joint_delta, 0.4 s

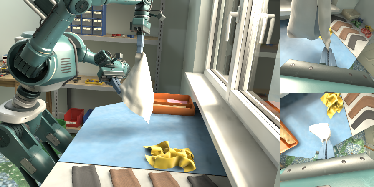R joints 143 12 -123 75 136 -100 60, 452 -106 1101, 0 -19 -98, -22 -96 19, 2. L joints 67 18 -72 130 34 -75 60, 377 -103 925, 52 -66 -54, -73 -67 12, 2. Torso joints 267. Base. Camera 521 -1224 1242, -5 96 -28, 100 7 6

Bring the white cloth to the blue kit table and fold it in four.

R470469501448515505625499 L543462548507622355577499 B500500500
